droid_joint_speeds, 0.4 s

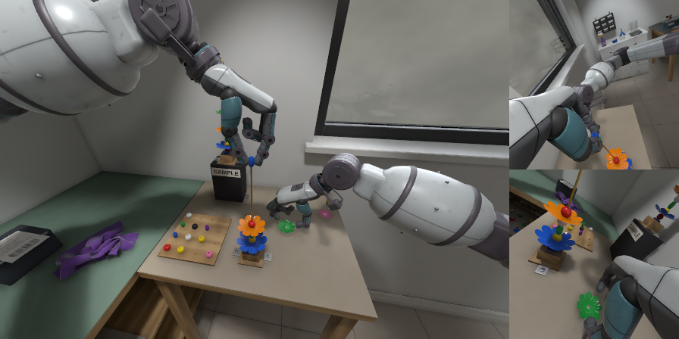R joints 106 44 -72 110 85 -62 -12, 690 -25 826, 1 0 -100, 28 96 0, 34, tips 24 21 139, 23 96 140, 9 55 93. L joints 140 54 -76 119 117 -71 4, 569 75 1120, -12 -5 -99, -38 93 0, 0, tips 22 -44 153, 25 -71 155, 9 -56 78. Torso joints 295. Base. Head 10 30. Camera 263 15 1270, 85 15 -50, 17 -99 0

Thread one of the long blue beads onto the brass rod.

[0.00, 0.00, 0.00, 0.00, 0.00, 0.00, 0.00, 0.71, 0.000, 0.000, 0.000, 0.000, 0.000, 0.000, 0.000, 0.000, 0.000, -0.09, 0.02, -0.02, 0.02, -0.01, 0.03, -0.01, 1.00, 0.000, 0.000, 0.000, 0.000, 0.000, 0.000, 0.000, 0.000, 0.000, 0.000, 0.000, 0.000, 0.000, 0.00, 0.00]
